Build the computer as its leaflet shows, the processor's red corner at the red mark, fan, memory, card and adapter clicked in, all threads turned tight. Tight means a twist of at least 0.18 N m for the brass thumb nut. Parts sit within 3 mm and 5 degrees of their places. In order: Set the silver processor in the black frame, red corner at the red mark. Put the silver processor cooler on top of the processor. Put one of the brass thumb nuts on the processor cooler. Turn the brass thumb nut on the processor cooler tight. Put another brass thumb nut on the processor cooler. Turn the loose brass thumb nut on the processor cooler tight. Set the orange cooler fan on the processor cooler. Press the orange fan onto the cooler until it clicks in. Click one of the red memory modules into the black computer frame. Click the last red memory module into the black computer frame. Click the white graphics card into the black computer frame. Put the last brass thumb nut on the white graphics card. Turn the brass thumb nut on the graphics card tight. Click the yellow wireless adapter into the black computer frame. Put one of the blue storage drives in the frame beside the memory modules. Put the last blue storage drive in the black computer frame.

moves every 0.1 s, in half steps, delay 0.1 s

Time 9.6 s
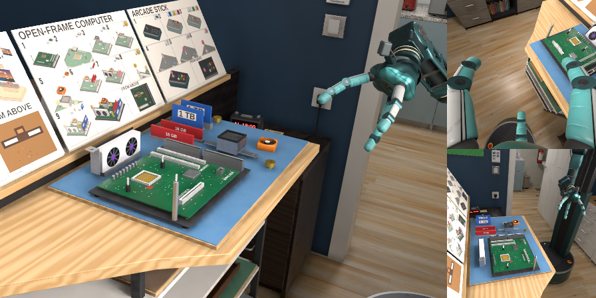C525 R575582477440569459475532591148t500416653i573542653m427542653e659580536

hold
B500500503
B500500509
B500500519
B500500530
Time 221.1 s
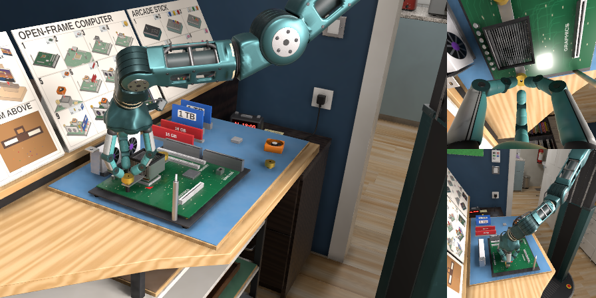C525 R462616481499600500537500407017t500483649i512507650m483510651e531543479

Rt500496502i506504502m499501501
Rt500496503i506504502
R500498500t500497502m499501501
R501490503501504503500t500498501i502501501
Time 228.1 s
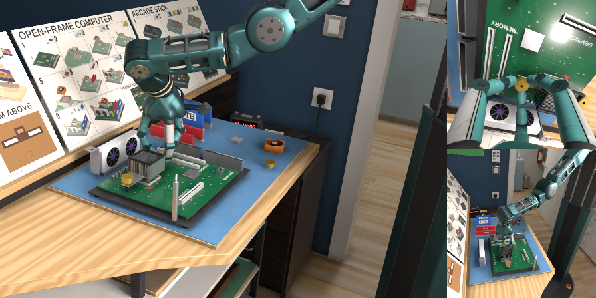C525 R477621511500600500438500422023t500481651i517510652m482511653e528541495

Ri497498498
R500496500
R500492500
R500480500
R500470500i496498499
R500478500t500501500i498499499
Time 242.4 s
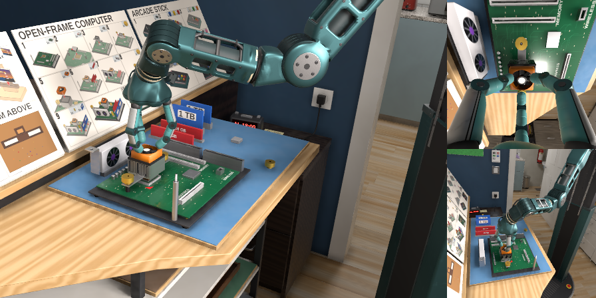C525 R470607496499600501555501416032t500476653i522513653m478513654e545555488

R500496504499500502500t500502499i497498499m503498499
R501490514500500504500
R507484529501500510500
R511482547504500518500
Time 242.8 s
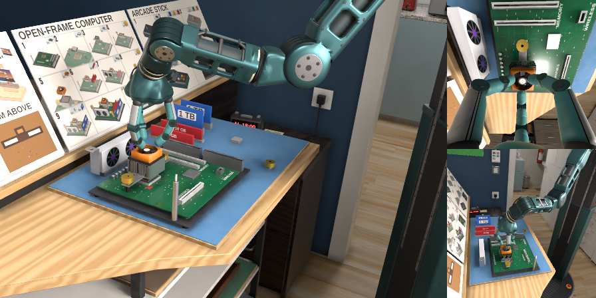C525 R470605499496600501555504416027t500478652i519511653m481511653e547557489

R517486569504500525500
R521490587507500529500
R520494596509500530500
R521500598510500528500
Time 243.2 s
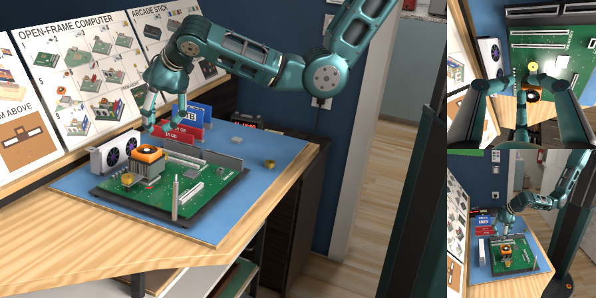C525 R473603513479598505553516417027t500478652i519511653m481511653e557562493

R520504597510500524500
R520506597513500518500
R520508597511500513500
R520514597508500507500
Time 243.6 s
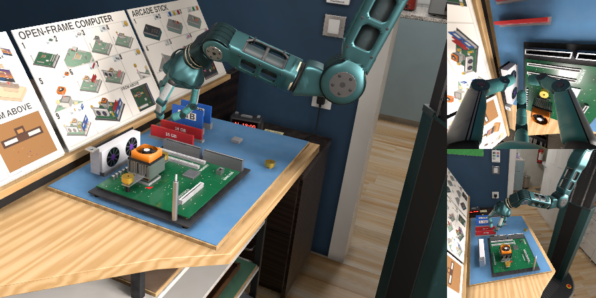C525 R476603534463592512550530419027t500478652i519511653m481511653e569566497

R519518599504500500500
R517520598501500494500
R516528595497500489500
R515534593493500487500
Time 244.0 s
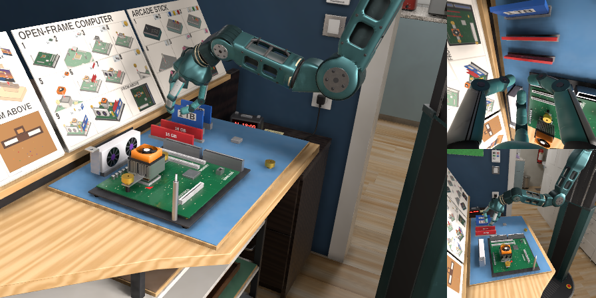C525 R481608558466593513551530419027t500478652i519511653m481511653e568564505

R513538580492500486500
R511542563492500489500
R507540541495500493500
R505532521497500496500
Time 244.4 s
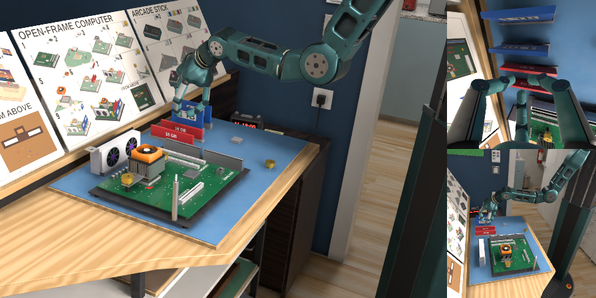C525 R483616571473596507553521418027t500478652i519511653m481511653e562561513

R502520508
R502512501
R500506500
hold
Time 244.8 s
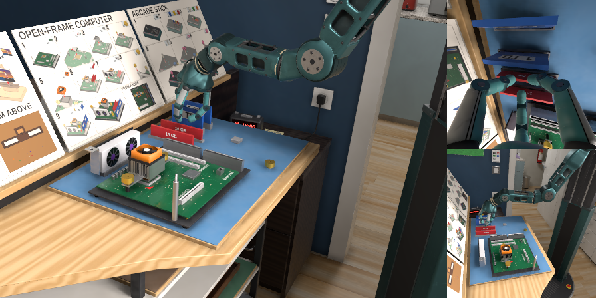C525 R484620573474596507553520418027t500478652i519511653m481511653e561560515

hold
hold
R498510499
R499520497499500497500
R498524499
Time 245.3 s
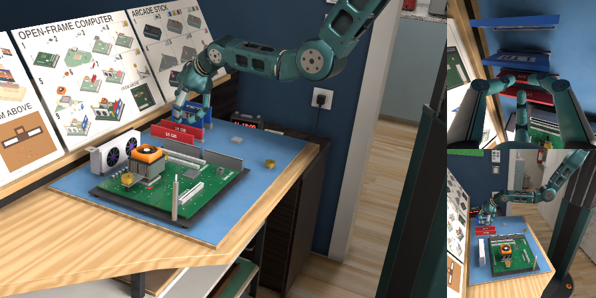C525 R484623573475597506553519418027t500478652i519511653m481511653e560560516

R500524500
R500520500
R500514500
R500506500
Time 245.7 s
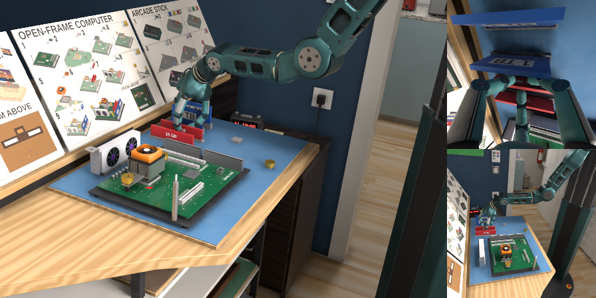C525 R483627573475597506553519418027t500478652i519511653m481511653e559559516

hold
hold
Rt500505500i496497500m505497500
hold
Rt500505500i496497500m505497500
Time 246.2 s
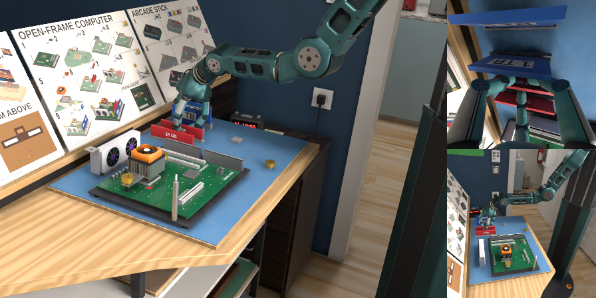C525 R483627573475597506553519418025t500479652i518511653m482510653e559559516

Rt500505500i495497500m505497500
Rt500505500i495497500m505497500
Rt500505500i495497500m505497500
Rt500500499i495497500m501499499
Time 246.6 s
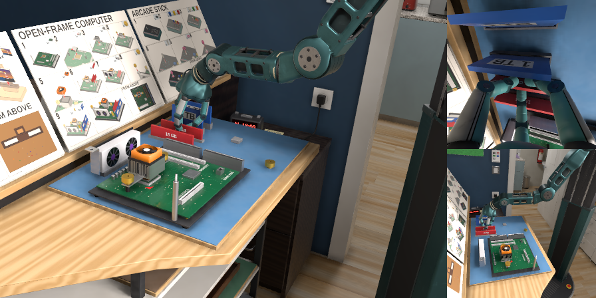C525 R484627573475597506553519418012t500486653i513507653m487507653e559559516

Rt500499500i494497500
R500502500i494496499
Ri497498498m504498498
Rt500507497i490494493m512493494
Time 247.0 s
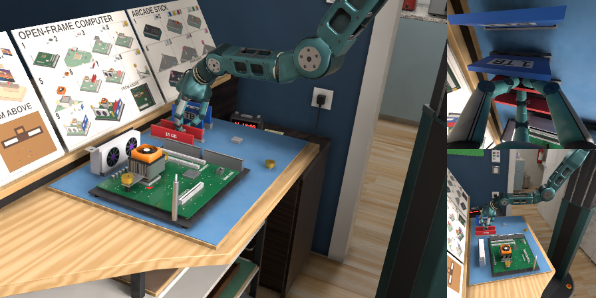C525 R484627573475597506553519418010t500486653i509505654m487508653e559559516

Rt500513493i483490487m520489488
Rt500517491i478487484m524486484
Rt500512493m525486483
Rt500509495
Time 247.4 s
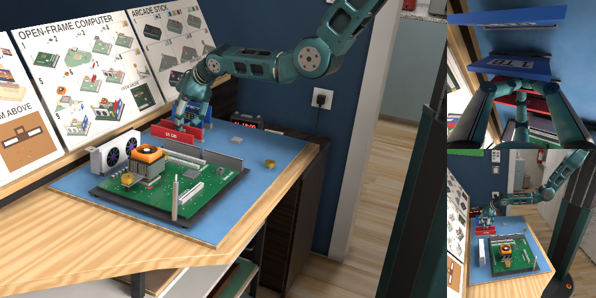C525 R484627573475597506553519418003t500493649i507504652m488507653e559559516

Rm524486484
Ri480489485
Ri480489485
Ri479490486m525487484
R500492500i479490486m525487484
R500480500t500508496i479490486m525487484
R500466491503502504500i479490485m525487483
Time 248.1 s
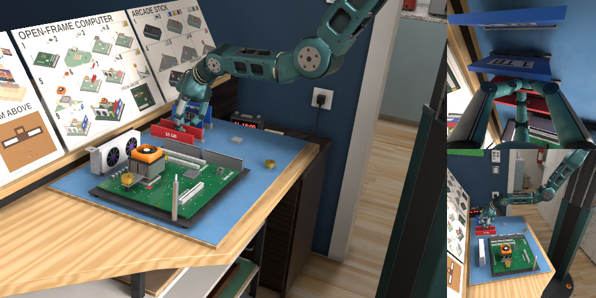C525 R484626573475597506553519418002t500493649i506504652m488507653e559559516

R504456472506502506500t500510494m524486484
R506450448507500508500
R507450424508498511500
R507462408505500512500
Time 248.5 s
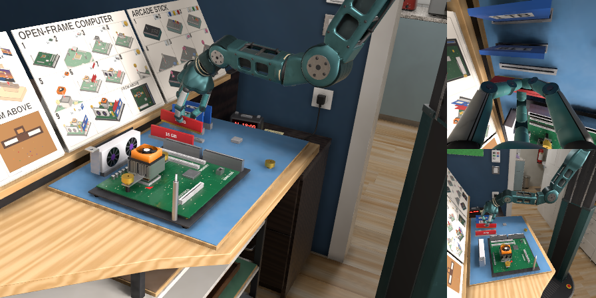C525 R484616565470595510552525418002t500493649i506504652m488507653e567564507

R507478399500500512500
R507492396497500505500
R506500398494500494500
R504510409492502486500
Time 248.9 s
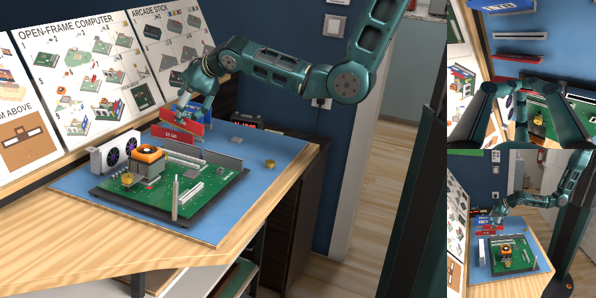C525 R486612544465593511550529418002t500493649i506504652m488507653e576567498

R502522426493500484500
R502528446495500488500
R500524466496500491500
R501518482
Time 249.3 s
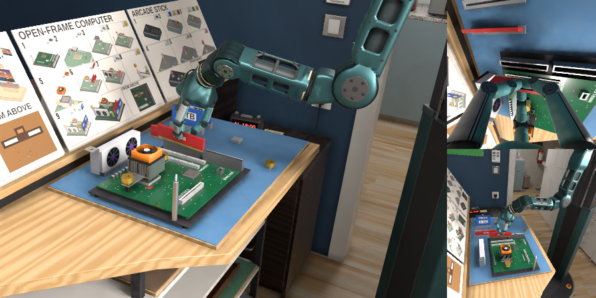C525 R486616530473596508552521417002t500493649i506504652m488507653e575567496

R499510493
R501506498
hold
hold
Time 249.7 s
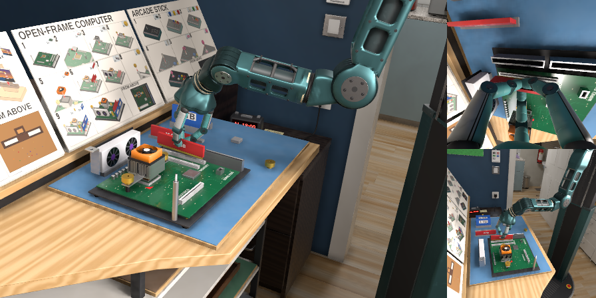C525 R487619528475597507552519417002t500493649i506504652m488507653e575567496

hold
R502500501492496493500
R503500504488494489500
R500500504491496491500
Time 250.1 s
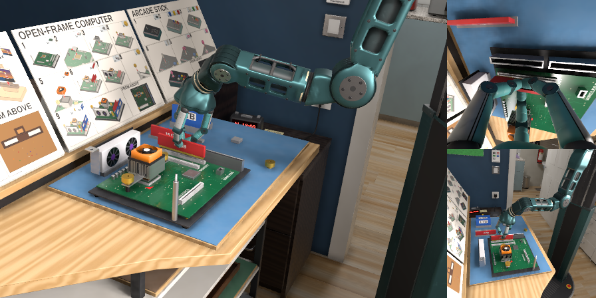C525 R487619528478598503554515417002t500493649i506504652m488507653e574567496

R499504502
R500506500
R500508500
R497506501
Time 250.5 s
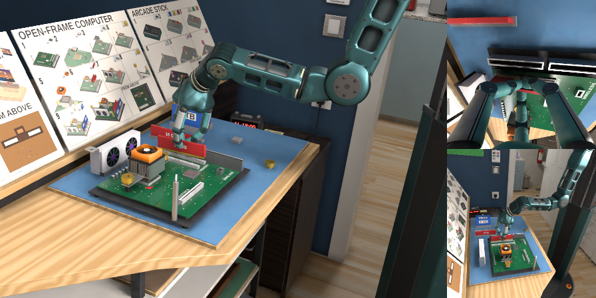C525 R487620528481598500556511418002t500493649i506504652m488507653e572566497

R494504503
R495506502503500504500
R498510499503500506500
R501514498503500506500
